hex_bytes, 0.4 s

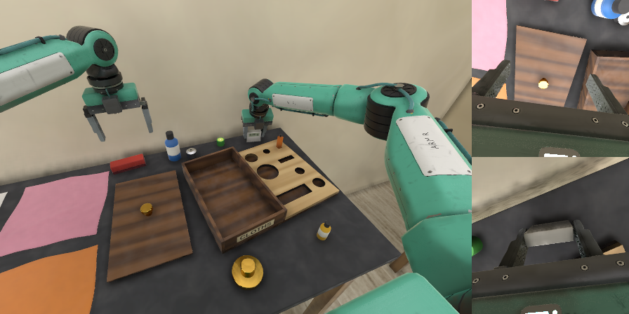R 74 493 723, -5 97 26, 99 2 15, 62. L -294 320 480, 0 100 0, 94 0 35, 110. Base. Head -20 40. Camera 527, 0 65 76, 100 0 0

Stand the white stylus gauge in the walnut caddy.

8027FF7F88008008007E0800800800800800800000800800800800800
